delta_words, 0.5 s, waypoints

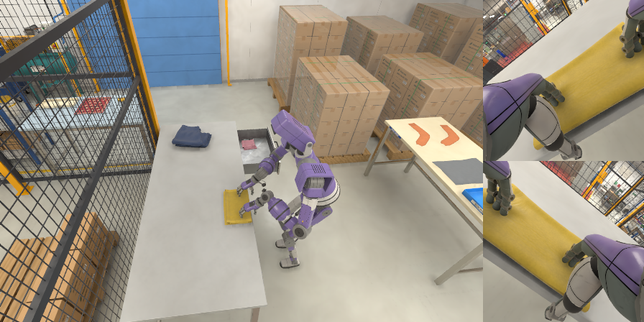R 41 1443 1209, -6 100 -1, -98 -6 -18, 81, tips 15 -1 124, 21 95 126, 4 95 125, -12 95 122. L 57 1442 1037, -6 100 0, 99 6 10, 80, tips 15 1 125, 21 -94 125, 4 -94 125, -13 -95 122. Base. Camera 2262, 0 68 74, 100 -1 0

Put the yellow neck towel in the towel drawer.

R right 42 down 3 away 6 cw 1 tipright 1 close 2t499501500i499496500m500499500r499500499 L right 46 down 3 away 4 cw 1 tipright 1 close 2t500499500i500501500m501503501r500501500 B500500500
